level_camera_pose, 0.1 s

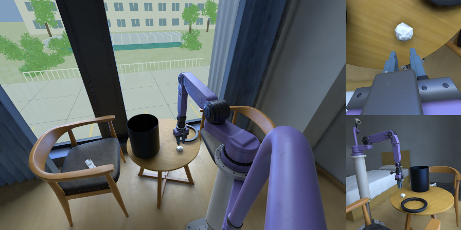R 55 787 810, 0 100 0, 91 0 41, 28. Camera 1445, 0 56 83, 100 0 0
R514697453500600500591500541028

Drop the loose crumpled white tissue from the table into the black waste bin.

R514697453500600500591500541068
